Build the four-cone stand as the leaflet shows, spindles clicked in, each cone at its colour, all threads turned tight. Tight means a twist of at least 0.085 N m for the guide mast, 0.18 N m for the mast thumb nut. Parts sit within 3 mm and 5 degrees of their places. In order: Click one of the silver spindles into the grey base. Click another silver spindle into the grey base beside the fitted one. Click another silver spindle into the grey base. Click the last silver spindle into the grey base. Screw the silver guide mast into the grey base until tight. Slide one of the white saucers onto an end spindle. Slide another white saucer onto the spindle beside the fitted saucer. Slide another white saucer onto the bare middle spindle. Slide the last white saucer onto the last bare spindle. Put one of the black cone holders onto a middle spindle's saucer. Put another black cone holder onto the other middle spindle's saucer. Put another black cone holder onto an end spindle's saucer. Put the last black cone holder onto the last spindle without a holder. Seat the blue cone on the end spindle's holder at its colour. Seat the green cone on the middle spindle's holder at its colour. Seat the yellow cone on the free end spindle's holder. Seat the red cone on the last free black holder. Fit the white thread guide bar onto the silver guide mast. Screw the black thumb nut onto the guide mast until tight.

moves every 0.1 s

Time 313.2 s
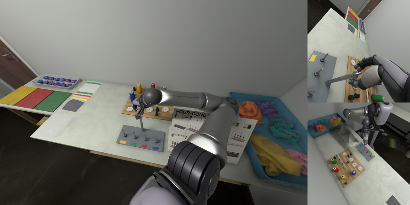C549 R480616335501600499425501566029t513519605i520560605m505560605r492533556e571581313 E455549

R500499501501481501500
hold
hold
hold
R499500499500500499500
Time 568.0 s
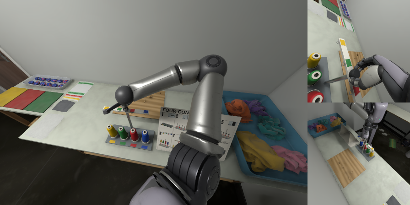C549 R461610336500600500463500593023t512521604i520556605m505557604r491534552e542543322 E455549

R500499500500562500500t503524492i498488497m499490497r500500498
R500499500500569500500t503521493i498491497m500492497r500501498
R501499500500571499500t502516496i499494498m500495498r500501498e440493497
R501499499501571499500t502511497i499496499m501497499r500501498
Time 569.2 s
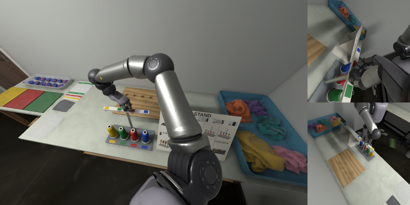C549 R462610337500600500586500448023t512521604i520556605m505558605r491536548e505543321 E455549

R500499499500571500500m500495499
R500499499500571500500e542514515
R499499499500571500500t503510498i499494499e556521517
R500499499500572500500t503508498i499495499m500496499e564522514
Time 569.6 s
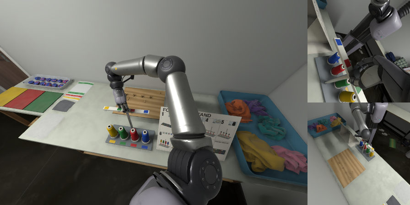C549 R462610337500600500517500402024t513521605i521557605m505558605r491536547e517547326 E455549

R500499499500572500500t502507499
R499499499500572500500t502506499i499495499m500497499r500500501
R499499499500571501500t502505499
R499499499500570501500t502505499i499496499r500499502
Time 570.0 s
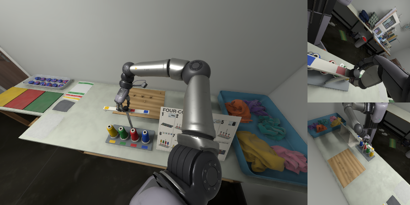C549 R462610337501600500436501423024t513521605i521557605m505558605r491536547e539550326 E455549

R499499499500565501500t501504499
R499499498500554501500r500499502
R499499498500539501500t501505499i498494499
R499499499501521501500t501508499i498493499m500496499
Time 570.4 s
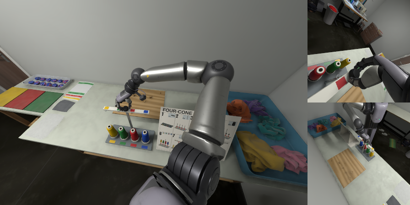C549 R462610336501600499402501480025t514521605i520557605m505558605r491535550e551547320 E455549

R499499499501509501500t501506499i499495499r500501499
Rm500497499
Rt501505499i499497499m500498499
Ri499497499r500499501
Rt500504499
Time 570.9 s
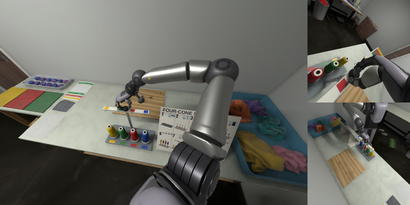C549 R462610336500600500401500488025t514520605i520557605m505558605r491535549e552545319 E455549

Rt500501500i500499500m500499500r500500501
Rt500499500i500501500m500501500r500501499
Rt500498500i500502500m500502500
Rt500497500i500503500m500503500
Rt500496500i500504500m500504500
Ri500504500r500499503
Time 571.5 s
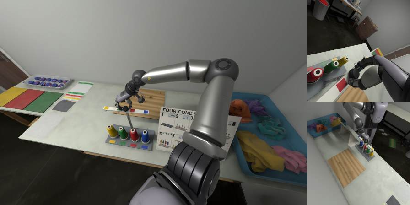C549 R462610336500600500401500488033t513516605i520561606m505562605r491536549e552545319 E455549

Rr500499504
Rt499500500r500498505
Rr500499504
R500499499500499500500t499499500i500501500m500502501
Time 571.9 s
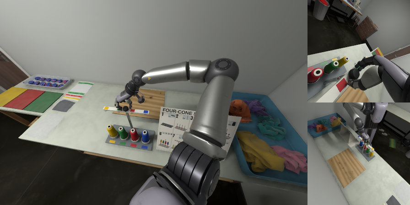C549 R462610336500600500401500488035t513515605i520563606m505563605r491534555e552545319 E455549

R500499499500489500500
R500500499500477499500i500501500m500501500
R500500500500460499500
R499500500500447499500
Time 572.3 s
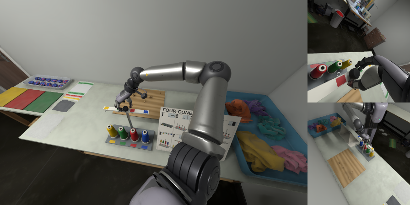C549 R462610337501600501410501457038t512514605i520564606m505564605r491534555e550549322 E455549

R499499499499438500500
R498499498499434501500
R498499498499433501500
R499499498499433501500
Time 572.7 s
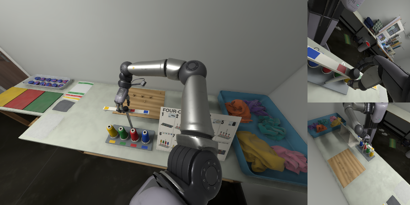C549 R462610336500600500466501406038t512514605i520564606m505564605r491534555e534551327 E455549

R499499499499433500500
R500500499500433500500
R500499498500433500500
R500499498500433500500
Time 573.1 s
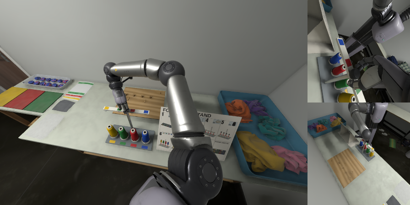C549 R462610336500600500544500410038t512514605i520564606m505564605r491534555e516551327 E455549

R500499498500433500500
R499499499500433500500e475482487
R499499498500433500500e479468480
R500498499500433499500
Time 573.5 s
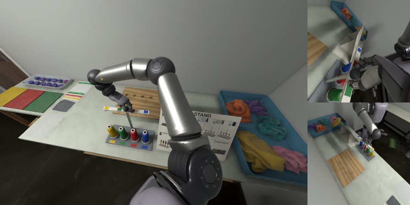C549 R462610336499600500595501470038t512514605i520564606m505564605r491534555e506546323 E455549

R501498499501433499500e501473486
R501499499500433500500
R501499499500433500500
R500499498500433500500
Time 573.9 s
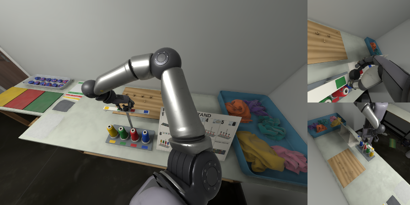C549 R462610337500600500588500548038t512514605i520564606m505564605r491534555e509538319 E455549

R499499498500433500500
R499499498500433500500
R500499498500433500500
R500499498500433500500
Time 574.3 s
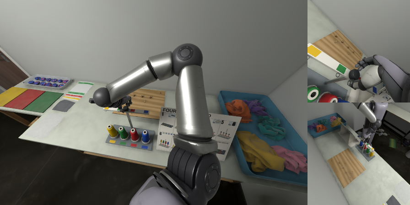C549 R462610337500600499526501597038t512514605i520564606m505564605r491534555e523536320 E455549

R500499498500434500500
R499499498501436500500e564531505
R499499498501444500500
R499499499501456500500
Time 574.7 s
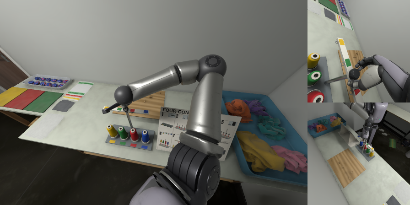C549 R462609336500600499455501589038t512514605i520564606m505564605r491534555e543544322 E455549

R499499499501472500500
hold
hold
hold
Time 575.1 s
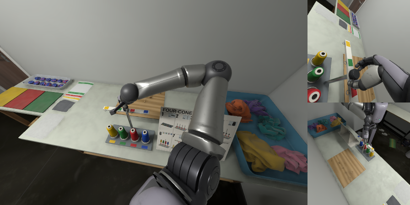C549 R462609336500600500440500580038t512514605i520564606m505564605r491534555e550548321 E455549

hold
R500499500t500505500i500496500m500497500
Rt500507500i500495500m500495500
Ri500494500m500495500
Rt500502500i500498500
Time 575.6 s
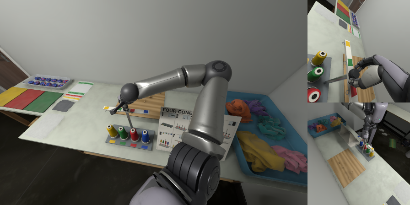C549 R462609336500600500440500580028t512519605i520560606m505560605r491534555e550548321 E455549

Rt501507498i500497499m500498499
Rt501515496i499494498m500495498r500500498
R499500499500501500500t502518495i499493498m500494498
R499499499500511500500t502519494i499492498m500493498r500500498
R499499500500523500500t502519494r500500498
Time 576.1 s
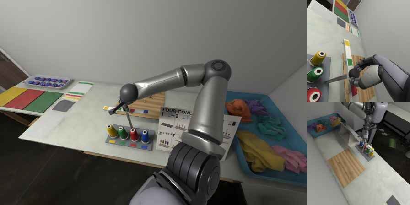C549 R462609336500600500446500584024t512522604i520558605m506558605r491534553e549548322 E455549

R498499500500540500500t502520494i499490498m499492498r500500498
R498499500500553500500t502519495r500500498
R498499501500562500500t503517495i499491498m500493498r500500498e440476499
R499500501501566500500t503515496i499494498m500496498r500500498
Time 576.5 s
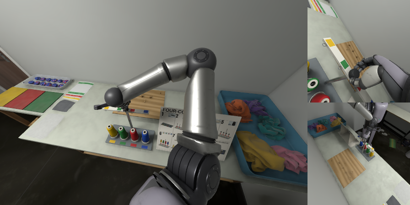C549 R462609337500600499505501600023t511521604i520557605m505557605r491534550e534539322 E455549

R499500501501567499500t503511497i499496499m500498499r500501498
R499499500500568499500t503509498i499498499m500499499r500501498
R499499500500568499500t503508498i499499500m500499500
R500500500500568500500t504511498i499498500r500501499
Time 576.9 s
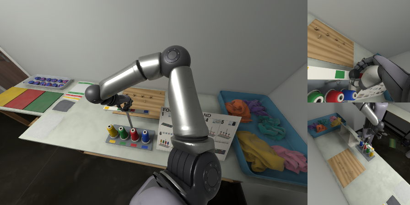C549 R462610337500600500575500566025t511520604i520557605m505558605r491535548e515537320 E455549

R500500500500568499500t504514497i499495499m500496499r500501499e466507496
R500499499500568499500t504516496i499494498m500494498
R500499500500568499500t504514496
R500499500500567500500t504513497i500495499m500495498
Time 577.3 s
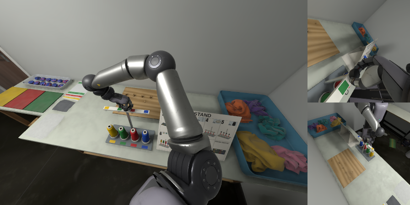C549 R462610337500600500600500491024t512522604i519558605m505558605r491536547e505540320 E455549

R500499500500567500500
R500499499500568500500t504513497i499493499m500494498
R500500499500568500500
R501499500500568500500
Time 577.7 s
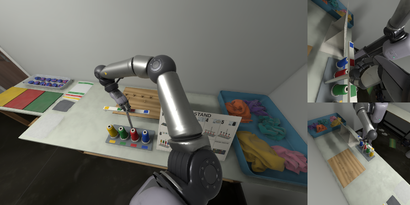C549 R462610337500600500562500422024t513522604i520558605m505558605r491536547e507544322 E455549

R500499499500568500500t502511497i499493498e541512514
R500500499500568500500t502510498i499494499m500495499e554519516
R500500499500568501500t502509498e562521513
R500499500500568501500
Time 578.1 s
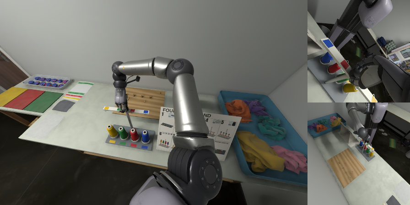C549 R462610337500600501486501401024t513522604i520558606m505559605r491536547e523549327 E455549

R500499499500568500500
R499499499499567500500t501508498i499495498
R499500499499567501500t501507499i499495499m500496499
R499500499500565501500e549500485
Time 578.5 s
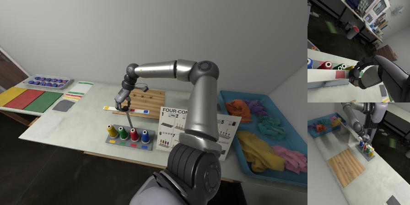C549 R462610337501600500419501442024t513522605i520559605m505558605r491536547e542550325 E455549

R499499499500556501500t501509498i499494499
R498499499500544501500
R498499499499527501500t501507498i499496499
Rt500505499i500497499m500497499
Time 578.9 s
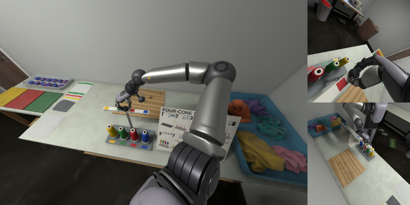C549 R462610337500600500401500486025t513521605i520558605m505558605r491536547e552548320 E455549

Rt500504499m500498499r500500501
R499499500500501500500t501506499
Rt501507498
Rt501509498i499497499m500497499
Rt500505499i499498499m500499499
Rt500500501i500499500m500499500
Rt500498500i500501500m500501500
Rt500497500i500503500m500503500
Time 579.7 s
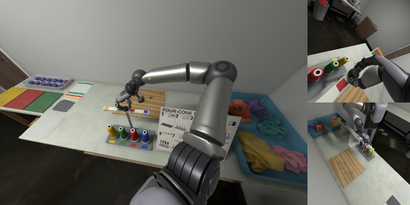C549 R462610337500600500401500488027t513519605i520558605m506558605r491536548e553548320 E455549

Rt500496499i500504500m500504500
Rt500497500
Rr500499502
Ri500501500m500501500r500499504
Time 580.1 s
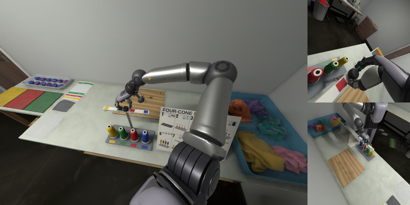C549 R462610337500600500401500488034t513515605i520562605m506562605r491536549e553548320 E455549

R500500499500495500500t500498500i500502500m500502500r500499504
R500500499500483500500r500499504
R500500499500467500500r500499503
R499500500500450500500m500501500
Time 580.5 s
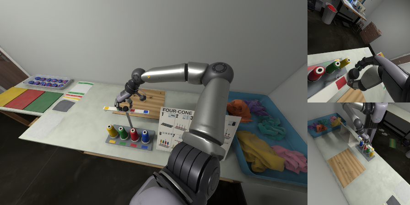C549 R462610337500600500404500471038t513514605i520564605m506564605r491534554e551550322 E455549

R499499500500439500500r500500501
R498499499500433500500r500500501
R498499498500430501500
R498499498500429501500
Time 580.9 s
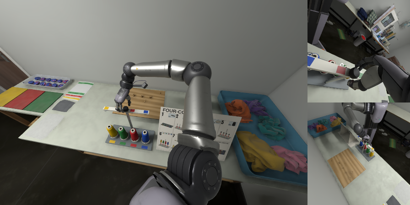C549 R462610337501600500451501413038t513514605i520564605m506564605r491534555e535551327 E455549

R499499498499430501500
R500499498499430500500
R500499498500430500500
R500499498500430500500
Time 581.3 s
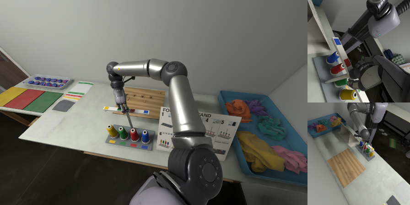C549 R462610337500600500532500405038t513514605i520564605m506564605r491534555e516552327 E455549

R500499498500430500500e468491491
R500499498500430499500e472478485
R499499499500430500500e478466479
R500498499500430500500e486461476
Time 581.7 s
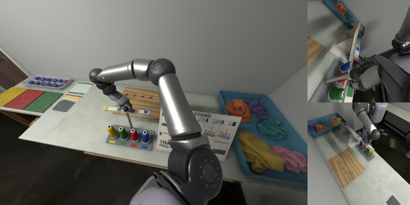C549 R462610337499600500592500461038t513514605i520564605m506565605r491534555e506546323 E455549

R501498499500430500500
R501498499500430499500
R501499499500430500500
R500499499500431500500
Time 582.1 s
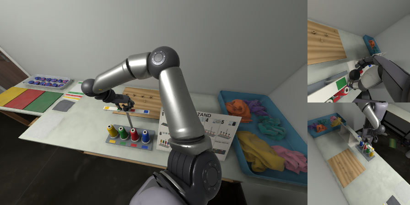C549 R462610337500600500590500543038t513514605i520564605m506565605r491534555e508536318 E455549

R499499498500431500500
R499499498500430500500
R499499498500430500500
R500499498500430500500
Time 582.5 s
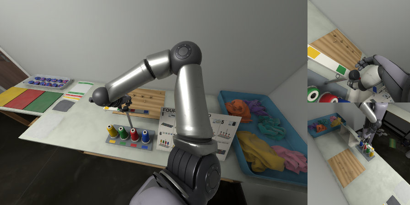C549 R462610337500600499528501596038t513514605i520564605m506565605r491534555e524534319 E455549

R500499498501431501500e568525507
R500499498501431501500
R500499498501437501500
R499499498501447500500
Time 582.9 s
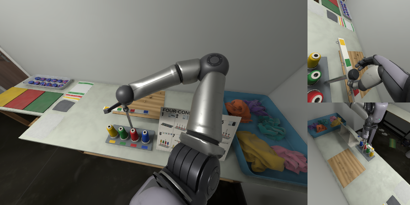C549 R462610337500600499450501586038t513514605i520564605m506565605r491534555e546544321 E455549

R498499499501462500500
R498499499501479500500
hold
hold
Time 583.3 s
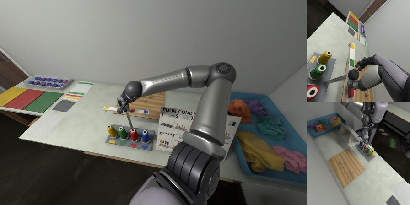C549 R461610337500600500424500565038t513514605i520564605m506565605r491534555e553549320 E455549

hold
R500500499500500500500
hold
Rt500504500i500497500m500497500
Rt500505500i500495500m500496500
Rt500505500m500496500
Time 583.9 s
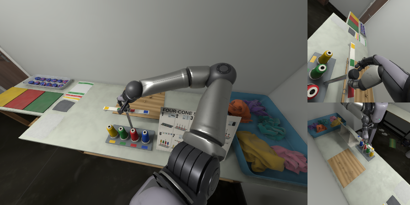C549 R462610337500600500424500565033t513516605i520561605m506562605r491534555e554550320 E455549

Rt500505500i500496500m500496500
Rt500502499i500499500m500499500
Rt501513497i499495499m499495499r500500499
R499499500t502525491i498489497m499490496r500500497
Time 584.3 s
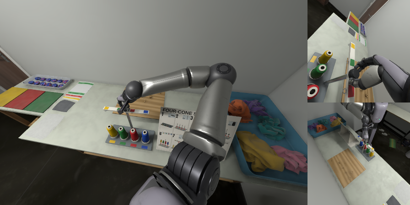C549 R462610337500600500424500565026t513520604i520558605m505559605r491534555e553550320 E455549

Rt503531488i498486496m499487495
R499499500500501500500t503528489m500490496r500500498
R499499500500511500500i498486496m500489496r500500498
R499499500500525500500t502524492i499488497m500491497r500500498e484486501
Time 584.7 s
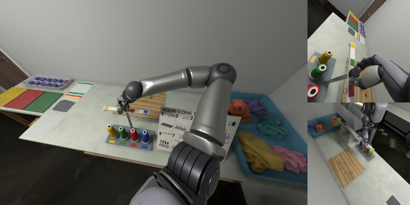C549 R462610336500600500426500567022t513522604i520557605m505557604r491534552e553549320 E455549

R498499500500543499500t501519494i499491498m500493498r500500498
R498499500500556499500t501514496i499493498m500495498r500500498
R499499500500565500500t501510498i499495499m500497500r500501498e439468499
R499499500501569500500t501507499i499497500m500498500r500501498
